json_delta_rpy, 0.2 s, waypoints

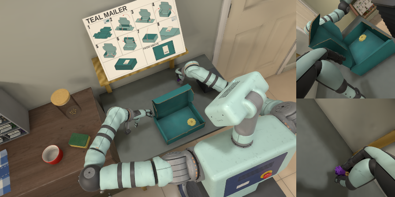R 638 -35 813, 0 0 -100, 98 20 0, 2, tips 13 24 104, 18 38 104, 3 38 104. L 415 274 898, 2 -8 -100, -21 97 -9, 81, tips 13 10 103, 18 -88 104, 3 -89 106. Base. Camera -97 319 1876, 54 -10 -84, -36 -93 -12

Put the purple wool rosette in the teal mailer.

{"right": {"position": {"x": 0.1, "y": 0.1, "z": 1.5}, "rotation": {"roll": -0.1, "pitch": 0.1, "yaw": 0.0}, "grip": 0.00, "thumb": {"thumb_x": 1.6, "thumb_y": 19.4, "thumb_z": -6.1}, "index": {"index_x": -3.2, "index_y": -12.9, "index_z": -6.0}, "middle": {"middle_x": 0.7, "middle_y": -6.5, "middle_z": -3.4}}, "left": {"position": {"x": 0.3, "y": 0.0, "z": -0.2}, "thumb": {"thumb_x": 0.3, "thumb_y": -0.7, "thumb_z": 0.1}, "index": {"index_x": 0.3, "index_y": -0.3, "index_z": -0.5}, "middle": {"middle_x": 0.0, "middle_y": 0.0, "middle_z": 0.1}}, "base": {"forward": -0.1, "left": 0.1, "turn_left": 0.0}}
